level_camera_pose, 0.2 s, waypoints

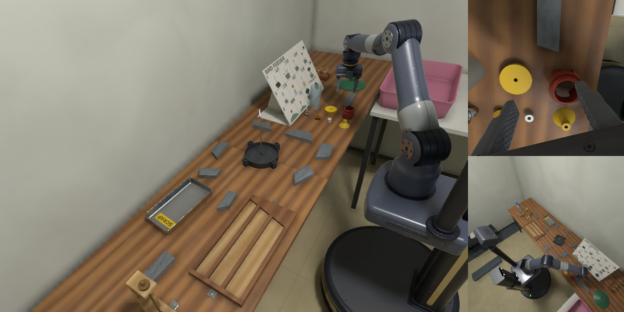R 473 736 1308, 0 100 -2, 97 0 -24, 68. Base. Camera 866, -6 64 76, 100 10 0
R618684577500600498597500476068 B500500500

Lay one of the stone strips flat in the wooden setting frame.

R622687583500600499592500461068
